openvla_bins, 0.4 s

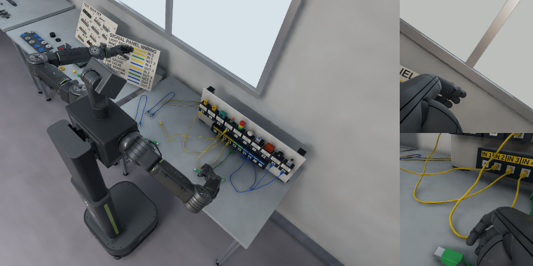R 0 229 1555, -62 24 74, 43 -69 58, 14, tips 14 21 90, 15 58 92, 6 37 62, -8 34 55, -18 33 50. L -421 -478 1558, 92 32 23, -12 78 -61, 81, tips 13 10 103, 18 -89 104, 3 -90 105, -11 -90 102, -24 -88 86. Base. Camera 1390, 13 -60 -79

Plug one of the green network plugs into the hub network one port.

122 134 140 128 128 128 42 128 128 128 128 128 128 128 128 128 128 128 128 128 128 128 128 128 128 128 128 128 255 128 128 128 128 128 128 128 128 128 128 128 128 128 128 128 128 128 128
